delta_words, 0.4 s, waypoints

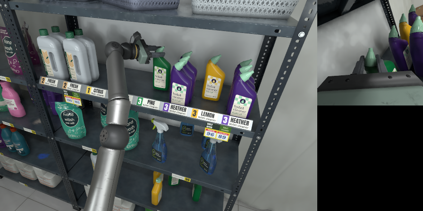R 18 283 904, 88 13 47, 38 42 -82, 30. Base. Camera 1240, 2 54 84, 100 -3 0

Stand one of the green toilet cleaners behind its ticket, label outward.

R right 1 down 5 near 1 tipaway 0 close 30 B500500500
